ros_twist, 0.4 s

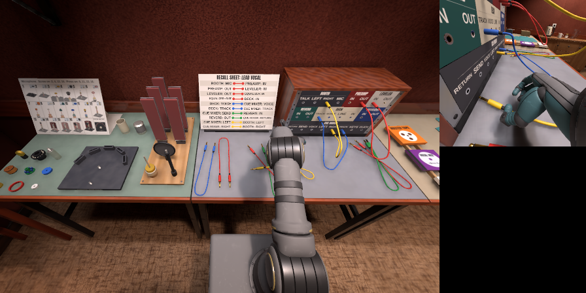R 639 -240 36, 60 -19 -78, -30 -95 -1, 13, tips 14 21 91, 14 57 92, 6 37 62. Base. Head 0 49. Camera 18 158 709, 66 0 -75, 0 -100 0

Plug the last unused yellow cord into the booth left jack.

twist: {linear: {x: 0.002, y: 0.000, z: -0.004}, angular: {x: 0.00, y: 0.00, z: 0.00}}
gripper: {position: 0.013}
thumb: {thumb_x: 0.000, thumb_y: 0.000, thumb_z: 0.000}
index: {index_x: 0.000, index_y: 0.000, index_z: 0.000}
middle: {middle_x: 0.000, middle_y: 0.000, middle_z: 0.000}
cmd_vel: {linear: {x: 0.000, y: 0.000}, angular: {z: 0.000}}
head: {pan: 0.00, tilt: 0.00}
